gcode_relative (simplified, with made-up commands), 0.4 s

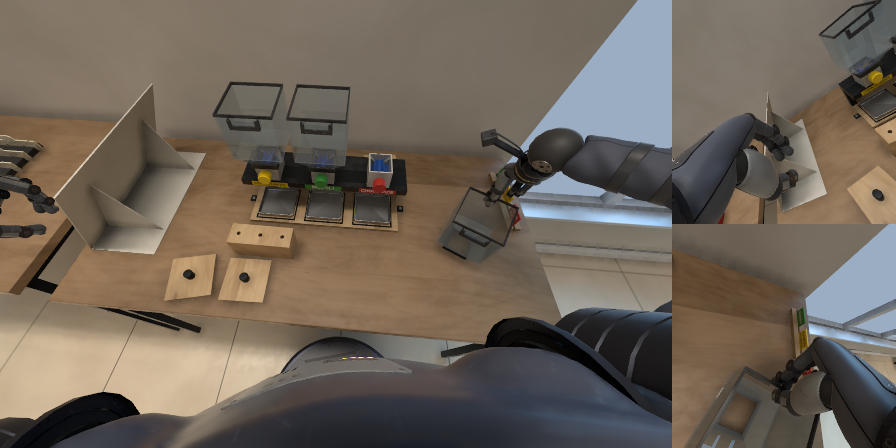R 434 -462 899, -15 15 -98, 69 -69 -21, 0, tips 15 37 125, 24 51 126, 6 52 125, -10 40 65, -21 39 59. L 400 410 1082, 25 -4 -97, -95 17 -26, 18, tips 15 -30 124, 23 -63 125, 6 -64 125, -10 -40 66, -21 -39 60. Base. Camera 118 -11 1406, 52 -8 -85, -16 -99 0

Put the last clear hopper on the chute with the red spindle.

T1 G91 G1 X23.3 Y29.9 Z47.8 A0.4 B0.2 C3.8 S0.3
T1 M100 (thumb) 3.0 17.9 -13.4
T1 M100 (index) -3.2 -9.8 -5.0
T1 M100 (middle) -0.7 -10.0 -5.6
T1 M100 (ring) 0.0 0.0 -2.7
T1 M100 (little) 0.6 1.1 -3.3
